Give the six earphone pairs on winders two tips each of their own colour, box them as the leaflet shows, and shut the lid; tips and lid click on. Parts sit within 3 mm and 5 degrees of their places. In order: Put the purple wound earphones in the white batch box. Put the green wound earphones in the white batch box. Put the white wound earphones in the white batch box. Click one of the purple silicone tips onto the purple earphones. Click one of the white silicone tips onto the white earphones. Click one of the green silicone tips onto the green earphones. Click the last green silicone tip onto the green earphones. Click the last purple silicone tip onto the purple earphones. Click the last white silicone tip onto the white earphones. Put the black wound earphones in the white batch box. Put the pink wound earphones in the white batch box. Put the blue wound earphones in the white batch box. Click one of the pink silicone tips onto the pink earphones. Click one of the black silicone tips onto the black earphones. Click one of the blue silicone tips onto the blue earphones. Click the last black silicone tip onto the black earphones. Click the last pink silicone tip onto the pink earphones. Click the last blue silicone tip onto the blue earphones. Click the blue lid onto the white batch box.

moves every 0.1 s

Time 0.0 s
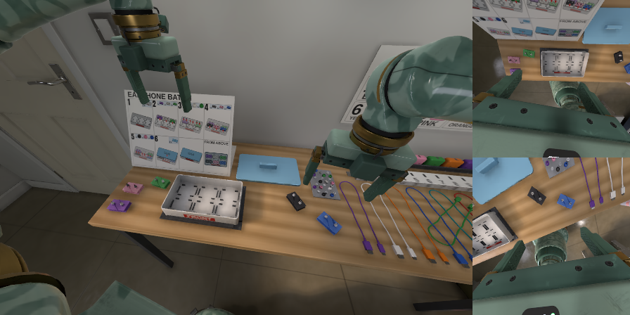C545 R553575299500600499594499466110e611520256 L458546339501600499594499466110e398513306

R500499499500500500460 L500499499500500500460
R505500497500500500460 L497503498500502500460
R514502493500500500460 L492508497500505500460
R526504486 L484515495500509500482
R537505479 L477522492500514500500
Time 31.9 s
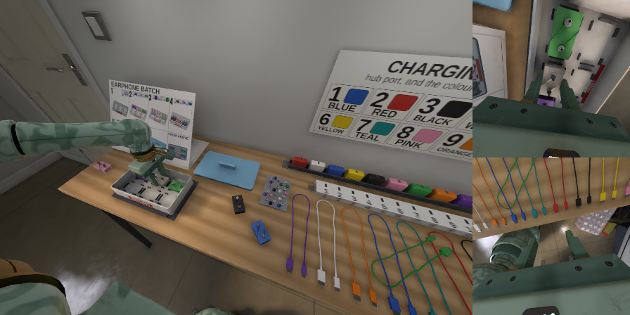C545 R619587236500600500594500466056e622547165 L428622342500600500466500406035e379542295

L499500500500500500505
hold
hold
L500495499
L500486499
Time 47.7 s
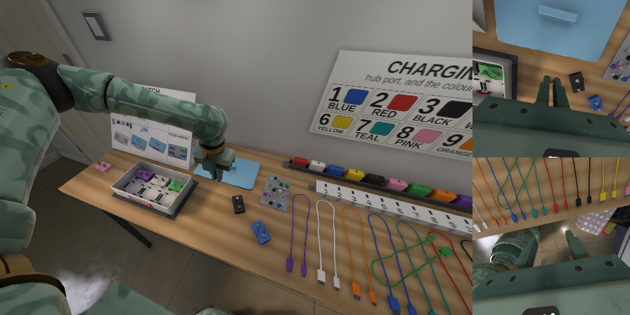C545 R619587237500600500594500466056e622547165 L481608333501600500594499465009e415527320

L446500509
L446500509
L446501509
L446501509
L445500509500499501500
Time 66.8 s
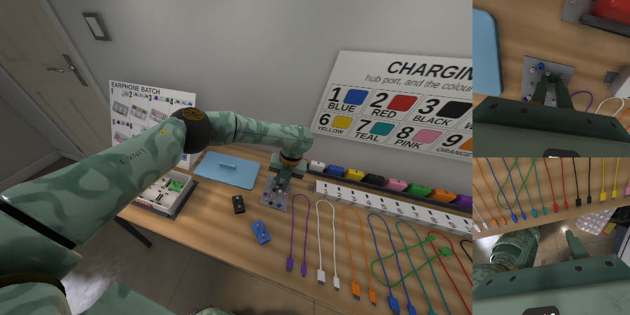C545 R619588237500600500594500466056e622547165 L541625339500600500594500465018e477548317

hold
hold
hold
hold
L500493500500500500497
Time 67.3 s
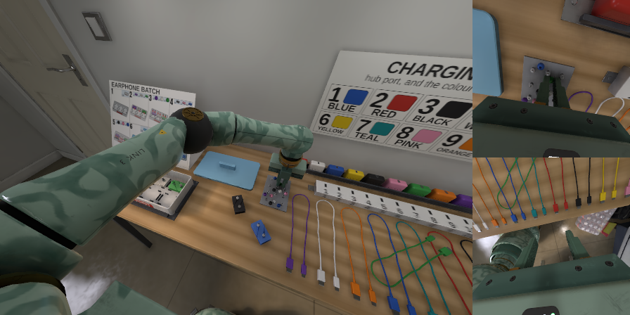C545 R619588237500600500594500466056e622547165 L541625339500600500594500465009e476549317

L500484500
L494473499e490478506
L484463498e479469510
L470466498e465470512
L456478498
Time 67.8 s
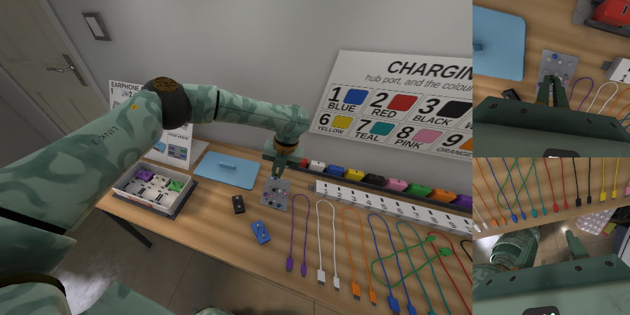C545 R619587237500600500594500466056e622547166 L532609339500600500594500465008e467536322

L448490497
L447496497
L446499497
L445500496
L445500496
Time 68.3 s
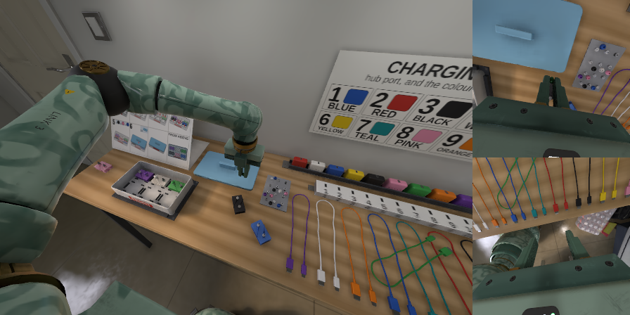C545 R619587237500600500594500466056e622547165 L503608337501600500594500465008e438531325

L446500497
L445500497
L445500496
L445500496500499501500
L446500497
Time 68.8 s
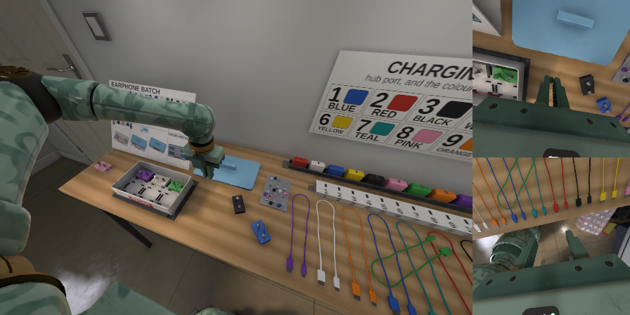C545 R619587237500600500594500466056e622547165 L473608335500600500594500466008e409531318

L446501497
L447501496
L455501497
L468502498
L481503498
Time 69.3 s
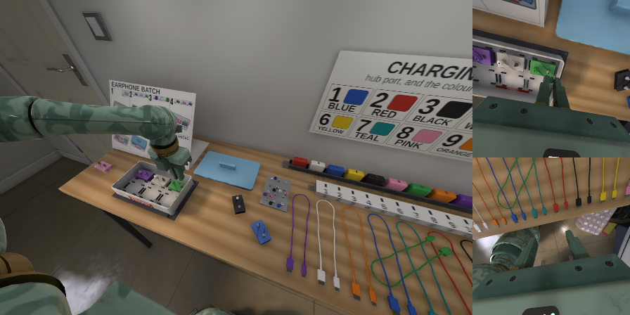C545 R619587237500600500594500466056e622547165 L451609334500600500594500466008e388535305

hold
L498500500
hold
hold
L500505500
L500514499
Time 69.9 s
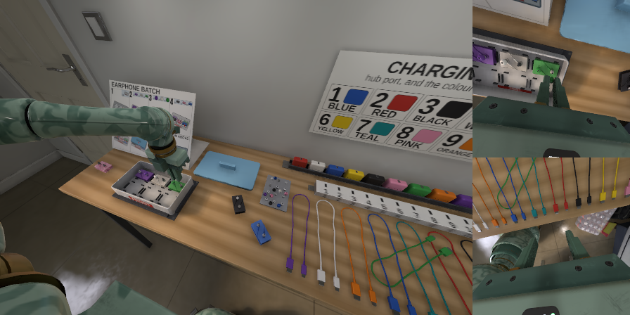C545 R619587237500600500594500466056e622547165 L449610334500600500594500466008e387536304

L500516499
L500513500
L501509499
L501506499e502499502
L500504500
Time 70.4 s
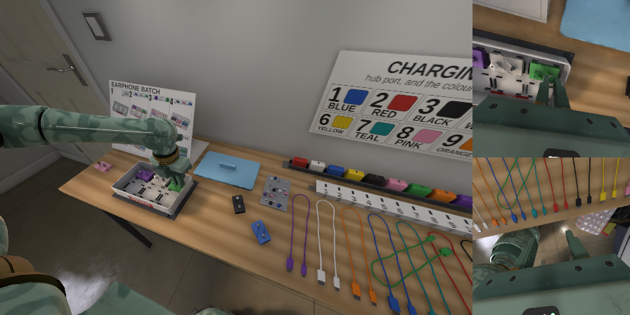C545 R619587237500600500594500466056e622547165 L450617334500600500594500466010e388538305

L500503501
L500504500
L500505500
L500505500
L500505500
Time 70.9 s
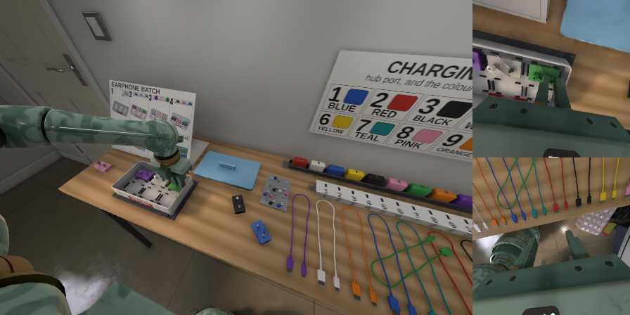C545 R619587237500600500594500466056e622547166 L450618334500600500594500466011e389538305

hold
hold
L500500500
hold
hold
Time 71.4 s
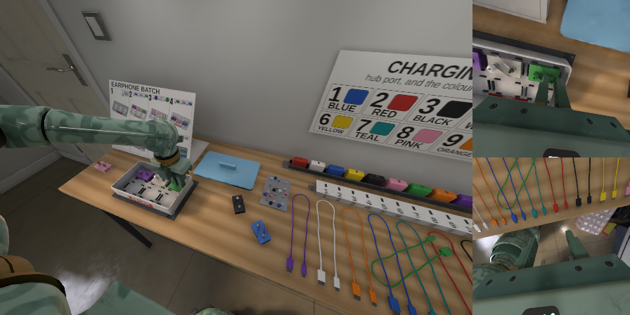C545 R619587237500600500594500466056e622547165 L450618334500600500594500466011e389538305

hold
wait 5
L500500500500500500510
L500500500500500500507
hold
hold
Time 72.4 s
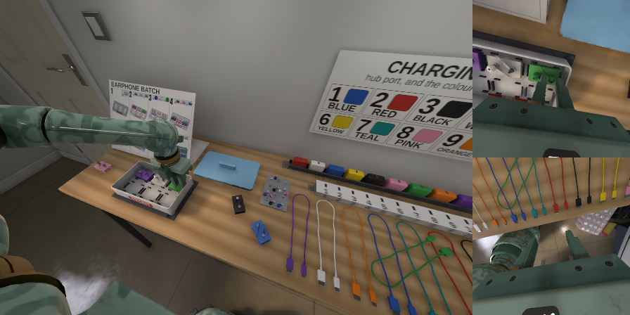C545 R619587237500600500594500466056e622547165 L450618334500600500594500466018e389538305

L500497499
L499491499
L503484499
L516477499
L531477498
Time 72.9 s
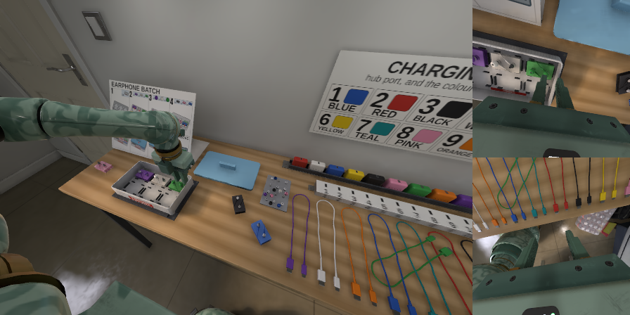C545 R619587237500600500594500466056e622547165 L455610334500600500594500466018e390536306

L543485496500499500500
L549494496500499500504
L551499496
L553500495499499499500
L553499495
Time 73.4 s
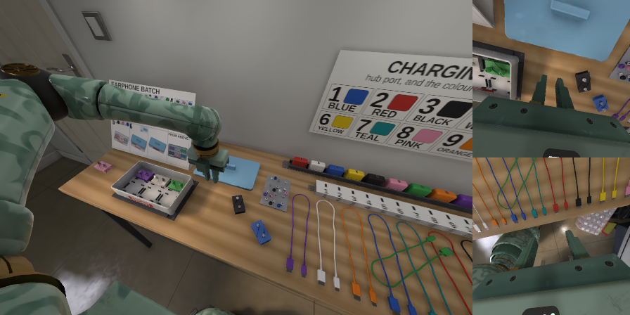C545 R619587237500600500594500466056e622547165 L482608331500600499595500468022e412531319

L552499495500499499500
L551500496
L553501496
L553502495500499499500
L551505496
